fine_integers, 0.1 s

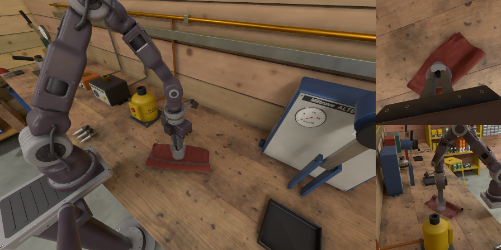R 420 -134 70, 0 0 -100, 0 -100 0, 15. Camera 172 -406 531, 55 48 -69, 66 -75 0
41970,-13351,7032,31386,-42,64,1516

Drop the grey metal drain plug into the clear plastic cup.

41856,-13297,5177,31384,-37,91,1030
